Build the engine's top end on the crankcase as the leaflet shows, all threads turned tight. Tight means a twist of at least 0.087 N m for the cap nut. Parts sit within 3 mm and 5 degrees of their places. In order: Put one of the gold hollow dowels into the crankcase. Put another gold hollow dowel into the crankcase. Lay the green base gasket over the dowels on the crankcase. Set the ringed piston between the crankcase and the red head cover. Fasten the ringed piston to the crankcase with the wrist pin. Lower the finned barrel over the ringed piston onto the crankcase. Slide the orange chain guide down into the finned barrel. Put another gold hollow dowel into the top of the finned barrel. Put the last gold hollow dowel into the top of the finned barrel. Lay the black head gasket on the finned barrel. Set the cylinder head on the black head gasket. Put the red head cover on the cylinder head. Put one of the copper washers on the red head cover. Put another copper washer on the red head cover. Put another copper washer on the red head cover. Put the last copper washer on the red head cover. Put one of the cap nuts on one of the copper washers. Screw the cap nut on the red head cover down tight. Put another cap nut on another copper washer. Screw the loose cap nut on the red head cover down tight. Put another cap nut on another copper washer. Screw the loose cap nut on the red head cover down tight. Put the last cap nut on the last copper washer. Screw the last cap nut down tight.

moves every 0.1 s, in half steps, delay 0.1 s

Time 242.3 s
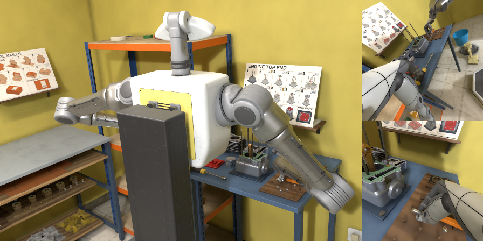C519 R601702610466591525560500580002t516535636i518558636m507547576r489543568e607652488 L470679638500600500402500483104t509510633i525388635m506387635r489387631e367601607

Rm500500497r500501497
R500500500
R500496500
R500488500
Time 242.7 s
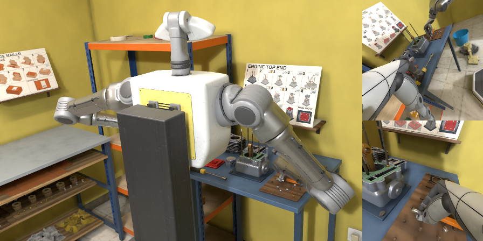C519 R601702610466591525560500580001t516536635i518558636m507548573r489544564e607652488 L470679638500600500402500483104t509510633i525388635m506387635r489387631e367601607

R500480500t501509498i501494498m500500499r500501499
R499480497t500505499r500501500
R499482497t500503499i500498499m500500501e515490501
R501488498t500503499m500500501r500500501e512490502
